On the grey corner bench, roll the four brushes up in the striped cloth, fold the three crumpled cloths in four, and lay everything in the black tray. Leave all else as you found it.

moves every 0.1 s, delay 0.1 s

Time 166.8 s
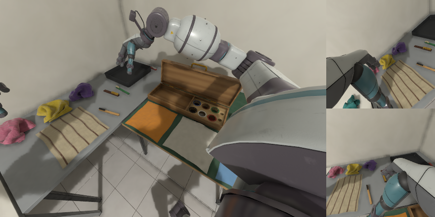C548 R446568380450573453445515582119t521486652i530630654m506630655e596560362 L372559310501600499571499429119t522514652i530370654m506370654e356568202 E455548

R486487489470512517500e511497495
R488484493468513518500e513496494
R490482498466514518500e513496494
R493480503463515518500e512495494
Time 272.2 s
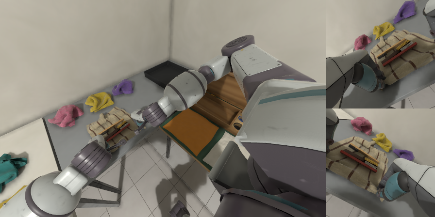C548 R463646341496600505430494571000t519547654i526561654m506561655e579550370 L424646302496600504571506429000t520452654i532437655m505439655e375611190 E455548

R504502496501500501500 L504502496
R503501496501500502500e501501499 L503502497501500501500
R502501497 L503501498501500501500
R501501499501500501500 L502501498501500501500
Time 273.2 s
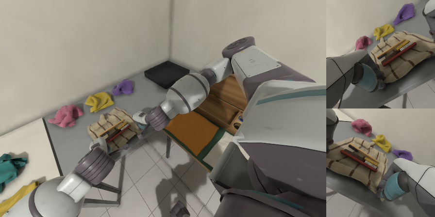C548 R464647339493600506430491571000t520547654i526561654m506562655e580551370 L426647301494600506570509429000t520452654i532437655m505439655e375612189 E455548

Rt501488499i502522502m500517500 Lt501514499i498481500m501480500
Rt501479500i500525502m500521500 Lt502521500i499476501m500475501
Rt501480501i501523499m500516500 Lt501522501i499479500m500480501
Rt500490500m500511500 Lt500511500i499490499m500491500
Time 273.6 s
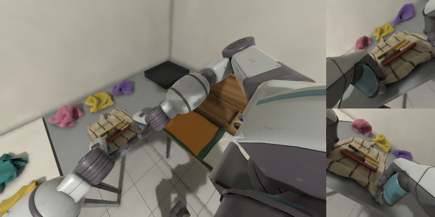C548 R464647339493600506430491571027t521533653i529581656m506581654e580551370 L426647301494600506570509429029t521466653i530417656m506417655e375612189 E455548

Lt500503500i500498499
Ri500502500
hold
hold
hold
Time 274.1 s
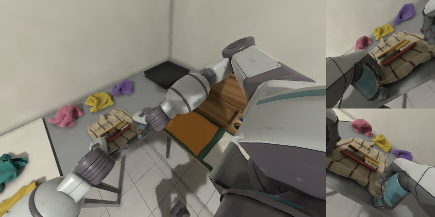C548 R464647339493600506430491571040t521527653i530588655m506588654e580551370 L426647301494600506570509429041t521473653i530412655m506412654e375612189 E455548

hold
R500495500500500499500 L500495500
R499488500499500498500 L500489500499500499500
R499482500498500498500 L498483500498500498500e495492507
R499479500498500498500 L497480500498500498500e494490508
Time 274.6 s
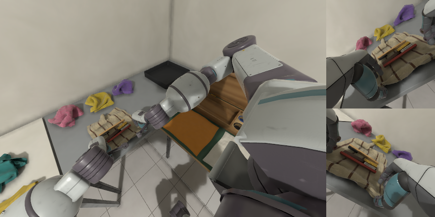C548 R464644339495600506430492571040t521527653i530588655m506588654e580550370 L425644301495600506570507429041t521473653i530412655m506412654e375612190 E455548

R498479502498500498500 L496479500498500499500e494490507
R497481503 L494480500e494491505
R496483505499500499500 L492482501499500499500e494491503
R495484507 L489482501e493490502
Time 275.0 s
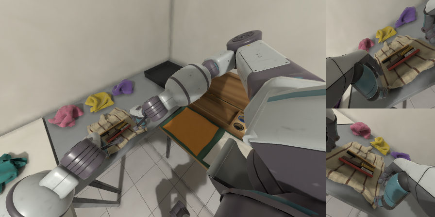C548 R463636340497600503430496571040t521527653i530588655m506588654e581545370 L423635301497600503570505429041t521473653i530412655m506412654e372608192 E455548

R492483510499500499500 L486482503499499499500e493489501
R491484511 L484483503e493489500
R490484513499500499500 L482484504499500499500
R490487514 L480485505
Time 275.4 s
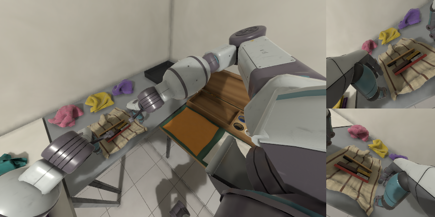C548 R460628345499600502430498571040t521527653i530588655m506588654e581540370 L416627302498600502571503429041t521473653i530412655m506412654e369602192 E455548

R488487516499500499500e495488502 L478485506499500499500
R488490517 L476487506
R488491517 L476489505
R490494515 L479492504499500499500
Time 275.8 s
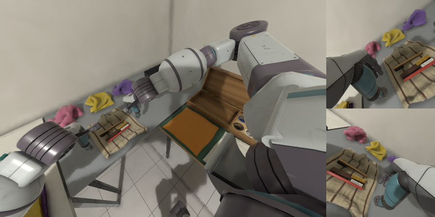C548 R455623352500600501430499571040t521527653i530588655m506588654e579537371 L407621304499600501571501429041t521473653i530412655m506412654e366597190 E455548

R492495512500500500500 L484494504
R494498509 L489495503
R497499505499500500500 L494498502
R499500501
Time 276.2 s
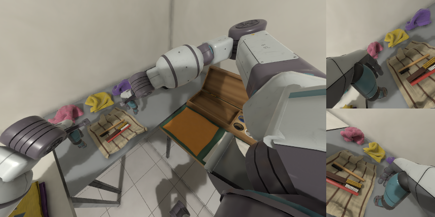C548 R452622356500600500430500571040t521527653i530588655m506588654e578536371 L402619306500600500571500429041t521473653i530412655m506412654e365595190 E455548

hold
hold
R495500501501496500500
R489500502501492500500
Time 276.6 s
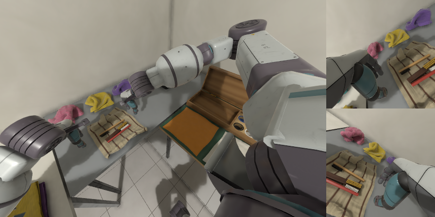C548 R451622356500600500428500569040t521527653i530588655m506588654e577536371 L401619306500600500571500429041t521473653i530412655m506412654e364595190 E455548

R483500504500489500500
R478500504500486500500e487493503
R476500504500484500500
R476500503500483500500
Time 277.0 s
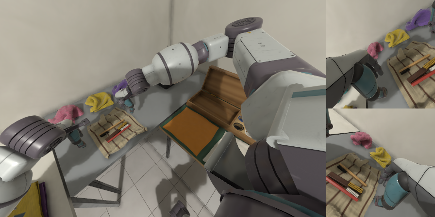C548 R444622357500600501417500557040t521527653i530588655m506588654e574535372 L402620306500600500571500429041t521473653i530412655m506412654e364595190 E455548

R477500504500483500500
R477500503500484500500
R478501503499484500500
R478501503499483500500e480491502
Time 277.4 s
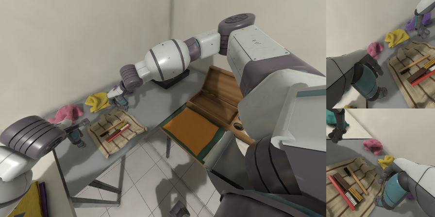C548 R434622359501600501406501535040t521527653i530588655m506588654e567533373 L402620306500600500571500429041t521473653i530412655m506412654e364595190 E455548

R478501503500484501500e480489502
R478501502500484501500e479491502
R480503501500484500500
R479499503500484500500
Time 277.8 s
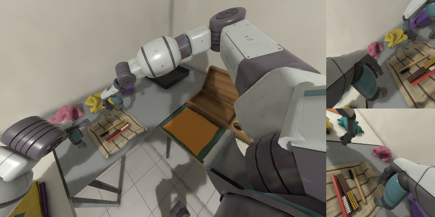C548 R424623360501600501400501508040t521527653i530588655m506588654e555528375 L402620306500600500571500429041t521473653i530412655m506412654e365595190 E455548

R479501502500483500500
R479502501500483500500
R480504501500484500500
R480506501500484500500e478512501
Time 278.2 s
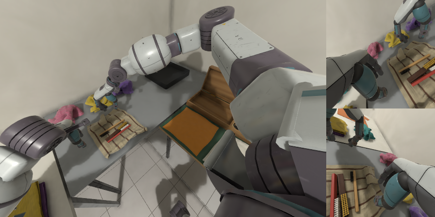C548 R416624361501600501401501486040t521527653i530588655m506588654e548529375 L402620306500600500571500429041t521473653i530412655m506412654e365595190 E455548

R480508501500484500500e478516501 Le498497499
R481510501500483500500e478520500
R481511501500483501500e477522499
R482514500500484500500
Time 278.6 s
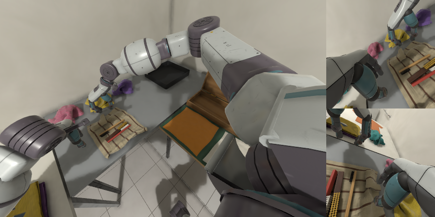C548 R407628361501600501408501460040t521527653i530588655m506588654e536538375 L402620306500600500571500429041t521473653i530412655m506412654e364594190 E455548

R481513500500484500500
R482515499500484500500
R484514500500485500500
R487512499500488500500
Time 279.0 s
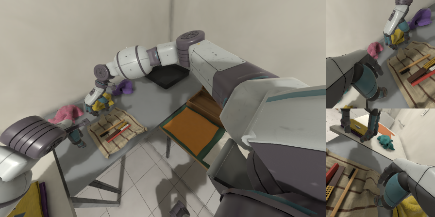C548 R399634361501600501420501440040t521527653i530588655m506588654e524548373 L402620306500600500571500429041t521473653i530412655m506412654e364594190 E455548

R490508499500491501500
R493506499500494500500e488505497
R497503500500497500500e492500499
hold
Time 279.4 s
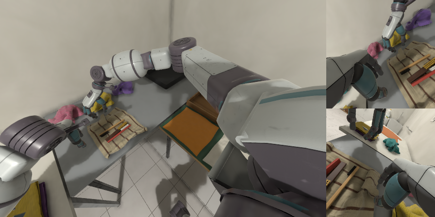C548 R396636360501600500426500432040t521527653i530588655m506588654e519550372 L402619306500600500571500429041t521473653i530412655m506412654e364594190 E455548

hold
hold
hold
R500502500
R500505500
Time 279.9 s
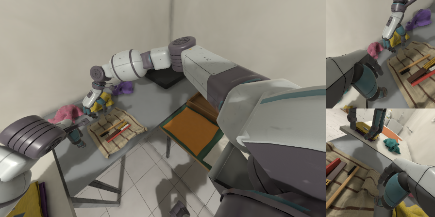C548 R396636360500600500426500432040t521527653i530588655m506588654e519550372 L402619306500600500571500429041t521473653i530412655m506412654e364594190 E455548

R500506500
R500506500
R500506500
R500506499
